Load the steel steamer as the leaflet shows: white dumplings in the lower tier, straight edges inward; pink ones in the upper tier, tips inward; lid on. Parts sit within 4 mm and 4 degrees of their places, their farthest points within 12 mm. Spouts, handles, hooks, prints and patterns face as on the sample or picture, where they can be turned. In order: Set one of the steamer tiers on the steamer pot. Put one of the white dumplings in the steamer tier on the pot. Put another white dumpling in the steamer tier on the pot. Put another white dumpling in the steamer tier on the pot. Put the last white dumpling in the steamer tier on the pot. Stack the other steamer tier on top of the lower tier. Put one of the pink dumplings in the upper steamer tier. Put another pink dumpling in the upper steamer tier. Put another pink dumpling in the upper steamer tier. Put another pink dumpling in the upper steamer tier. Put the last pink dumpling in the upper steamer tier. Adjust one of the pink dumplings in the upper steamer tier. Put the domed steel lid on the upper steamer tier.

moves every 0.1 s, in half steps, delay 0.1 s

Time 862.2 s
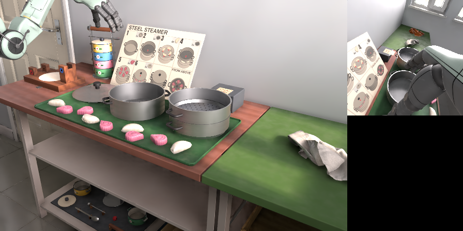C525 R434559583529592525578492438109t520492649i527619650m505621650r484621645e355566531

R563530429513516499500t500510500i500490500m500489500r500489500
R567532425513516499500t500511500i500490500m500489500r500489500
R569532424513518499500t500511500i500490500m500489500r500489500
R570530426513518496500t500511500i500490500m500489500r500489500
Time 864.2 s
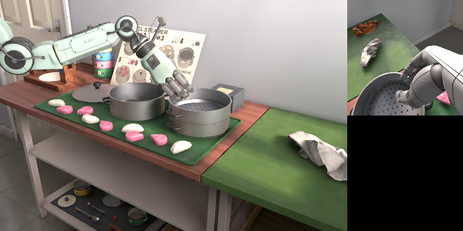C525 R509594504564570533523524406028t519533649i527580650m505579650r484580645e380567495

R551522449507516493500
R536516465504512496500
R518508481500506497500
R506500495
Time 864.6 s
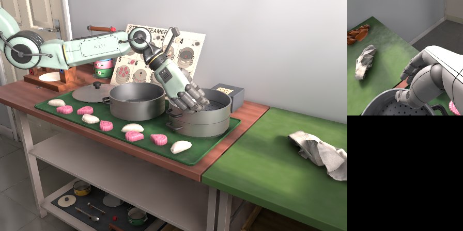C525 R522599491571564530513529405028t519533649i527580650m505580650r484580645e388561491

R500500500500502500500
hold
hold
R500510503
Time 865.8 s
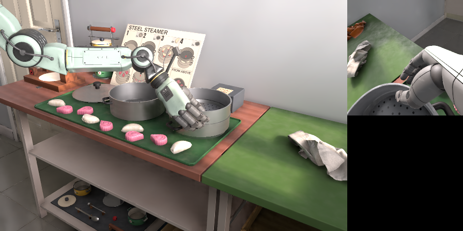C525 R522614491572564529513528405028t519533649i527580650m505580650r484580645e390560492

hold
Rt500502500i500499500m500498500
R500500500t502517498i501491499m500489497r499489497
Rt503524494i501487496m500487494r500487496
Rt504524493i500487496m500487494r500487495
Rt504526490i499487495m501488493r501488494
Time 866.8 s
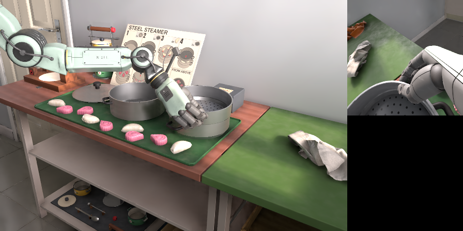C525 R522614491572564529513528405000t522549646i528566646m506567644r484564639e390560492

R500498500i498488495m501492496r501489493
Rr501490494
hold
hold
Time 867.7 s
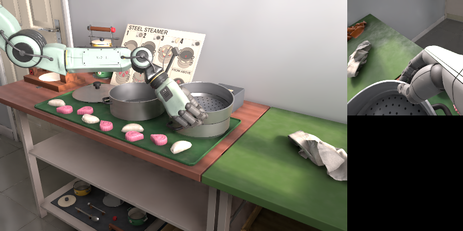C525 R522614491572564529513528405000t523549646i528566646m506567644r485561637e390560492

hold
R501482499506500500500
R503464497507500502500
R507448496506502500500
R512442492506502500500
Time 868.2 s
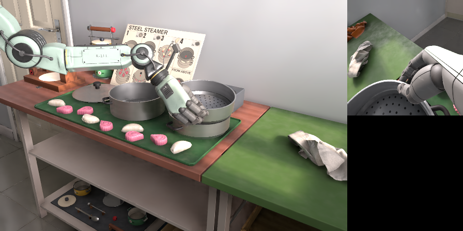C525 R522611491571563530514529405000t523548646i528566646m506567644r485561637e390560491

R512448492
R509462495
R503482497
hold
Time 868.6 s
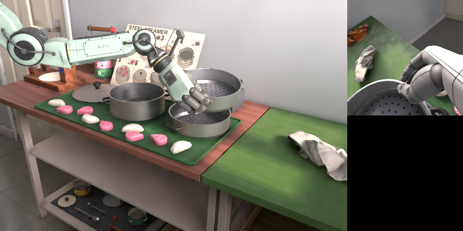C525 R525600489571563530512531406000t523548646i528566646m506567644r485559636e392559491

R499498501
R499498501504500499500
hold
hold
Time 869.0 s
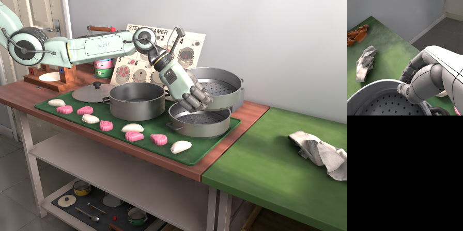C525 R525599489571563531512532406000t523548646i528566646m506567644r485559636e392559490

R480498510
R458498522500502500500
R435500535499504499500
R417500546497506497500
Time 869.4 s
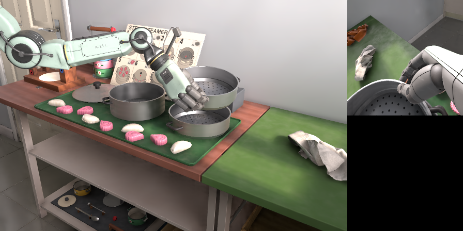C525 R522599491571563531512532406000t523548646i528566646m506567644r485559636e388562491

R407502552497506500500
R405502553497506500500
R405502553497506500500
R404502552497506500500
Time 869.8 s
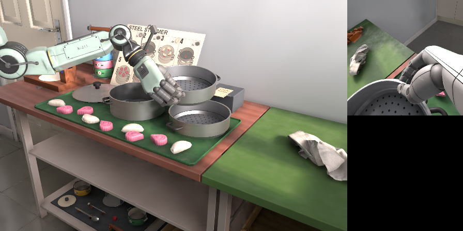C525 R504599500573564525508528404000t523548646i528566646m506566644r485559636e372572495

R403502553497506497500
R404504555497506497500
R404502555497506500500
R405502553497506500500
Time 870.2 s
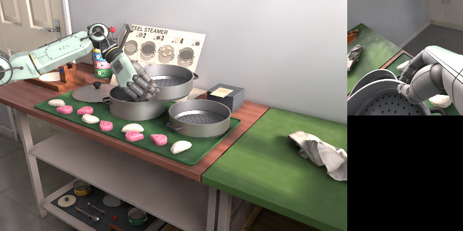C525 R480600513575564518503524403000t523548646i528566646m506566644r485559636e357578497

R408504551497504500500
R417504546499504501500
R437502535500504500500
R459500524500502500500
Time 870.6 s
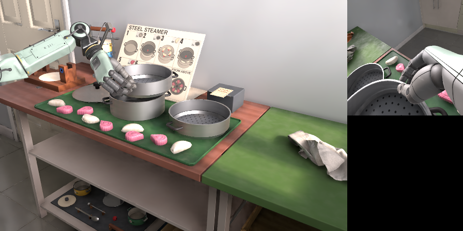C525 R460601524575565513499520402000t523548646i528566646m506566644r485559636e346581498

R478500512
hold
hold
hold
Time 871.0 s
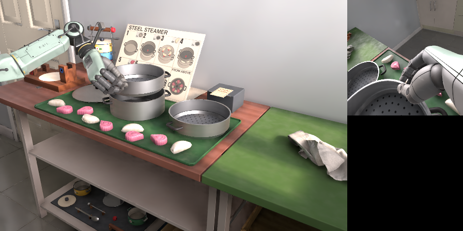C525 R454601527575565511498519402000t523548646i528566646m506566644r485559636e344581498

R500510500500500500500
R501520501
R500524500500500500500
R500520500
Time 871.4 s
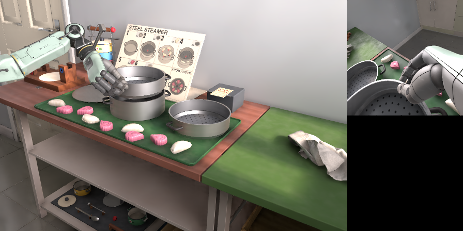C525 R454604527575565511498518402000t523548646i528566646m506567644r485559636e344581498

R499520501501500499500
R497516500
R499510499
hold
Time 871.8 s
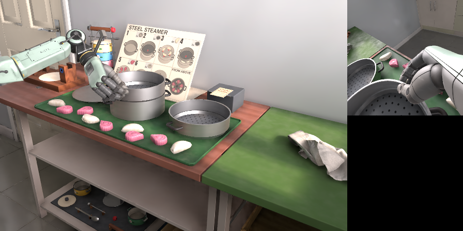C525 R454608527575565510498518402000t523548646i528566646m506566644r485559636e343581498

hold
hold
R499498501500500500500t501515494i500494498m500496498r500497498
Rt501500500i500499500m500499500r500499500
Rt500499500i500501500m500501500r500501500
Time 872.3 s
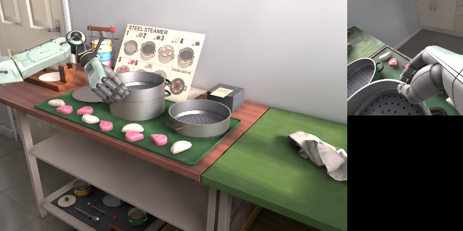C525 R454609527575565510498517402000t523548646i528566646m506566644r485559636e343581498

hold
Rt500500499i500501499m500502500r500502500
Ri500501500m500502501r500502500
Rt500495500i500505501m500506501r500506502
Rt498486501i500513502m500512503r499514506
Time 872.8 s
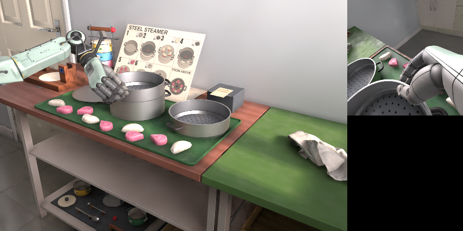C525 R454609527575565510498518402004t523546646i528569646m506568644r485561636e343581498

Rt497485502i500513503m499512504r499515507
Rt498490502r499513506
Rm499503502r499508503
Rt499499501i499500501m500501502r500505502
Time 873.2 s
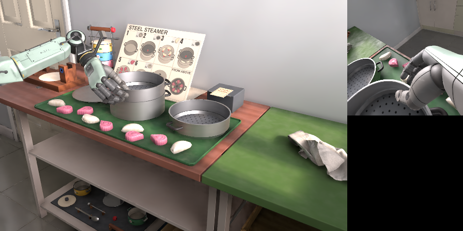C525 R454609527575565510498518402030t520532648i528582649m506580648r484576643e343581498

Rr500503501
Rm500500501r500502501
hold
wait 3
R500490500
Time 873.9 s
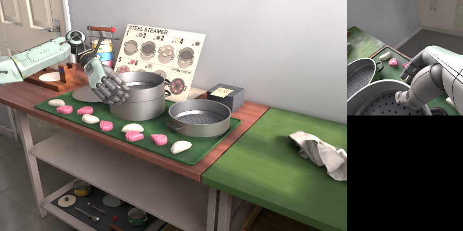C525 R454609527575565510498518402032t520530649i527582650m505581650r484582646e343581498

R500474500
R501454499
R501440499
R506446495499498501500
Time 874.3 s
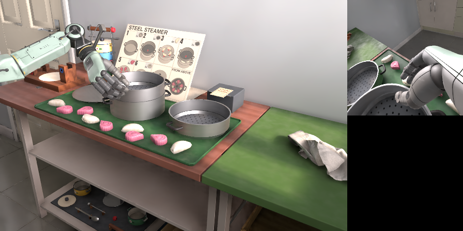C525 R454603527575565510498518402032t520530649i527582650m505581650r484582646e344581498

R512470486500496503500
R513490485500496503500
hold
hold
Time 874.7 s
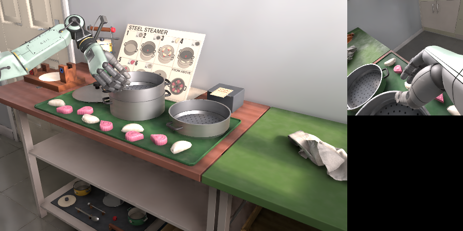C525 R456596525573567512500518402032t520530649i527582650m505581650r484582646e346581499

hold
hold
hold
hold
R500502500
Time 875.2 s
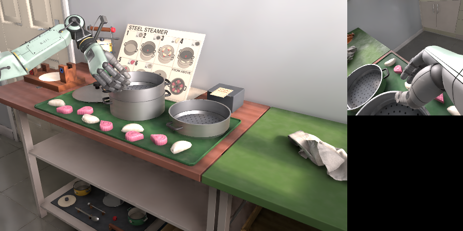C525 R456596525574567512500517402032t520530649i527582650m505581650r484582646e346581499

hold
R500500500
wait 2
Rt500499500i500502500m500500499
Rt500490501i499513502m500490493r500494497
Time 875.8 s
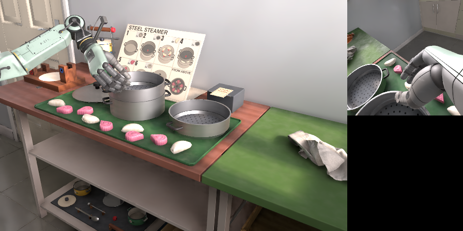C525 R456596525574567512500517402032t520530649i527582650m505581650r484582646e346581499

Rt499475502i496525502m501477474r501478483
Rt500463500i494535499m502475456r502465457
Rt501470498i494530496m502485453r503474445
Rt501479496m501494467r502490454
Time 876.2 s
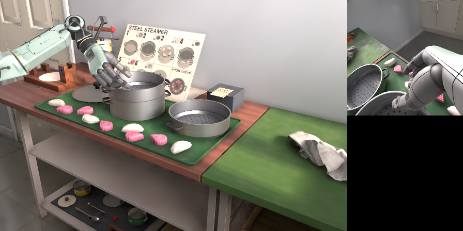C525 R456596525574567512500517402056t519508651i523607652m506559624r485558627e346581499

Rm501497487
Rm500498494
Ri500501500r500500497
hold
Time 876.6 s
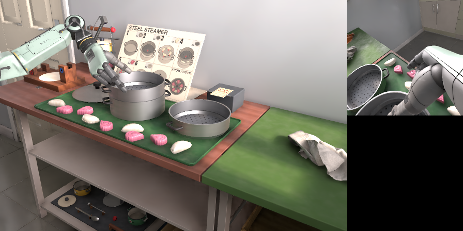C525 R456596525574567512500517402082t520487647i520624648m508552592r487548581e346581499

hold
hold
R513504485498494504500t500509501i500497501
R530508470497486508500t500512502i500493502
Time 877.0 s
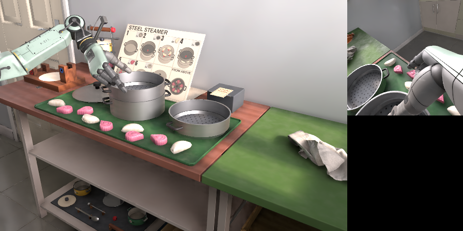C525 R456596525574567512500517402083t520487647i520625648m508552590r487548579e346581499

R546512453497480511500t500514501i500490501
R560516438495476515500t500512501i500489501
R567518431494472517500t500512500i500490500
R570518428492470515500t499511500i499491500
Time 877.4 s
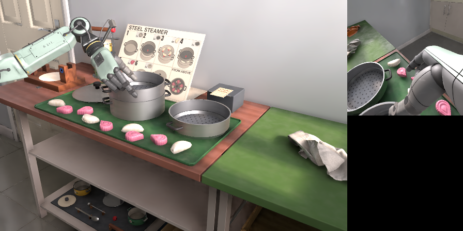C525 R466599516565573520513515402062t520502649i520614650m508552590r487548579e349581495

R570524428491472517500t500512500i500490500
R569528430491472517500t500511500i500490500
R568534433489470515500t500509500i500489500
R567540434487470515500t500507500i500489500
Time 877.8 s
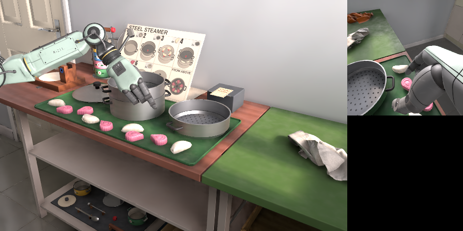C525 R481605500549582528533512406042t520516649i520602650m508552590r487548579e358578491

R565546435485472513500t500501500i500490500
R562550438487474512500t500502500i500496500
R558550442487474512500i500496499
R553546449487476509500t501510498i501490498m500500497r500500498
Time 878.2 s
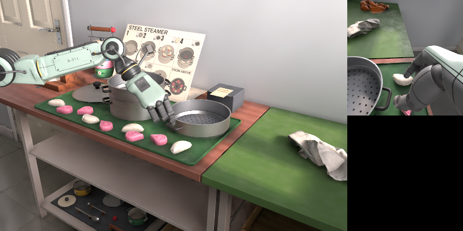C525 R495615486533590529552508415031t520521649i520591650m508552590r487548579e371573486

R539534462490482507500t500501500i500499500m501500500r500500501
R524522476493490504500t500504499i500496500m500500499r499500500
R512510489496496501500t499496501i499504501m500500502r500500501
hold
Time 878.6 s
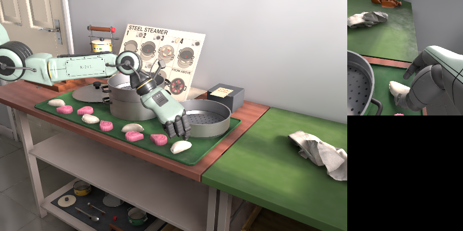C525 R503623477523594526563506423025t520525648i520587650m508552589r487548579e381567482

hold
R499500501500500500500t500499500
hold
R500502500
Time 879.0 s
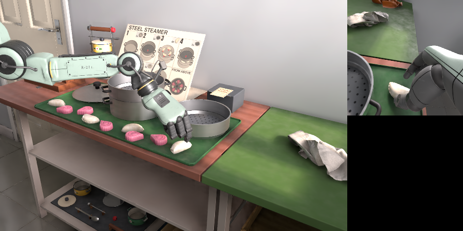C525 R504624477523594526564505423028t519523649i520589650m508552590r487548579e382567482

R500512500
R500524500
R500530500
R497532500
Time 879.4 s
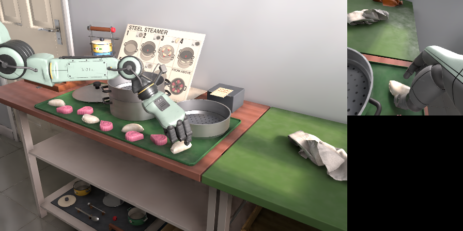C525 R504627477523594526564506423028t519523649i520589650m508552590r487548579e382567482

R497528500
R500520500
R500510500
hold
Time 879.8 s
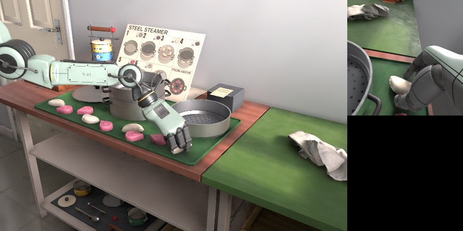C525 R504633477523594526564506423028t519523649i520589650m508552590r487548579e383566482

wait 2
R500500500t500504500i500496500
Rt500506500i500495500
Ri500495500
Rt500505500i500494500
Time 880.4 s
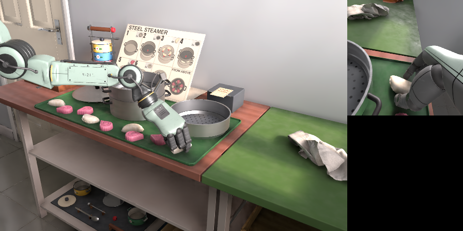C525 R504633477523594526564506423024t519526649i520586650m508552590r487548579e383566482

Rt500504500i500494500
Rt500504500i501494500
Rt500502499i500497499
Rt501506498i501494498m500500497r500500498
